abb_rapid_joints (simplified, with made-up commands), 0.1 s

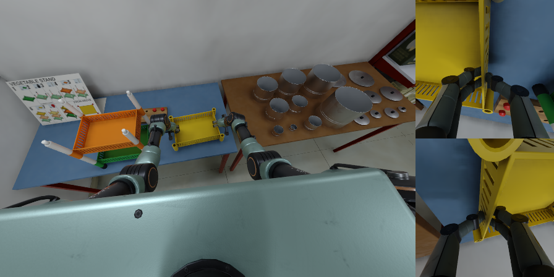R joints 24 -4 47 23 -43 -114, 625 -124 65, 46 33 -82, -26 94 23, 0, tips 0 -7 145, 12 8 146, -12 7 147. L joints 24 -5 52 1 -59 -83, 597 165 66, 29 -10 -95, -8 99 -13, 0, tips 0 7 145, 12 -7 146, -12 -7 147. Torso joints 865. Base. Camera 119 -7 865, 45 -5 -89, -11 -99 0
T_ROB_R: MoveAbsJ [23.8,-3.8,46.6,23.0,-43.5,-113.8], v10, fine, tool0;
T_ROB_R: g_MoveTo 0.0;
T_ROB_R: Set_thumb [0.0,-7.2,144.6];
T_ROB_R: Set_index [11.5,7.7,146.1];
T_ROB_R: Set_middle [-11.5,7.3,146.9];
T_ROB_L: MoveAbsJ [23.8,-5.2,52.5,0.9,-59.1,-83.5], v10, fine, tool0;
T_ROB_L: g_MoveTo 0.0;
T_ROB_L: Set_thumb [0.0,7.2,144.7];
T_ROB_L: Set_index [11.5,-7.3,146.3];
T_ROB_L: Set_middle [-11.5,-7.1,146.7];
Set_torso [864.6];
Set_base [0.0,0.0,0.0];

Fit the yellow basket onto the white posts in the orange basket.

T_ROB_R: MoveAbsJ [20.7,-4.2,58.4,19.5,-51.5,-109.1], v500, fine, tool0;
T_ROB_R: Set_thumb [0.0,21.5,125.9];
T_ROB_R: Set_index [11.5,-14.9,133.7];
T_ROB_R: Set_middle [-11.5,-18.5,132.2];
T_ROB_L: MoveAbsJ [22.4,-5.6,61.4,0.4,-66.7,-83.3], v400, fine, tool0;
T_ROB_L: g_MoveTo 0.1;
T_ROB_L: Set_thumb [0.0,-22.6,125.8];
T_ROB_L: Set_index [11.5,14.9,133.2];
T_ROB_L: Set_middle [-11.5,18.2,132.7];
Set_base [0.0,0.2,0.0];
